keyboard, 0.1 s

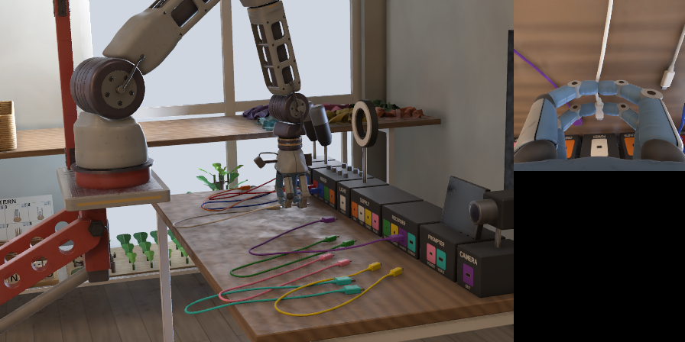R 71 497 1974, 1 100 1, -25 -1 97, 0, tips 19 -7 128, 18 5 127, -18 11 131, -18 -12 131. Base. Camera 527, -1 20 98, 100 3 0

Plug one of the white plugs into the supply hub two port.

> d16 s16
